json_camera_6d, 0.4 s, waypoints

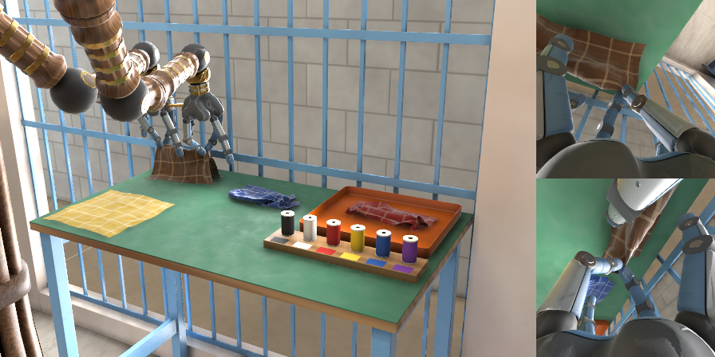R -181 -91 1869, 10 89 44, 79 -34 51, 0, tips 0 -22 175, 116 0 177, 0 -4 172, -115 0 177. L -339 -115 1957, 9 89 45, -79 34 -51, 0, tips 0 4 181, 116 0 177, 0 -14 183, -116 0 177. Base. Camera 618, -2 -94 -33
{"right": {"position": [-0.181, -0.091, 1.869], "rotation": [-0.608, -0.301, 0.735, 0.788, -0.341, 0.512], "gripper": 0.000, "thumb": [0.000, -0.022, 0.175], "index": [0.116, 0.000, 0.177], "middle": [0.000, -0.004, 0.172], "ring": [-0.115, 0.000, 0.177]}, "left": {"position": [-0.339, -0.115, 1.957], "rotation": [0.607, 0.304, -0.735, -0.789, 0.338, -0.512], "gripper": 0.000, "thumb": [0.000, 0.004, 0.181], "index": [0.116, 0.000, 0.177], "middle": [0.000, -0.014, 0.183], "ring": [-0.116, 0.000, 0.177]}, "base": [0.000, 0.000, 0.000]}

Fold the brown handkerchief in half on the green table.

{"right": {"position": [-0.175, -0.115, 1.869], "rotation": [-0.611, -0.327, 0.721, 0.781, -0.396, 0.483], "gripper": 0.000, "thumb": [0.000, -0.005, 0.166], "index": [0.116, 0.000, 0.177], "middle": [0.000, -0.026, 0.154], "ring": [-0.116, 0.000, 0.177]}, "left": {"position": [-0.336, -0.140, 1.955], "rotation": [0.610, 0.327, -0.722, -0.782, 0.400, -0.479], "gripper": 0.000, "thumb": [0.000, -0.027, 0.162], "index": [0.116, 0.000, 0.176], "middle": [0.000, 0.031, 0.148], "ring": [-0.115, 0.000, 0.177]}, "base": [0.000, 0.000, 0.000]}
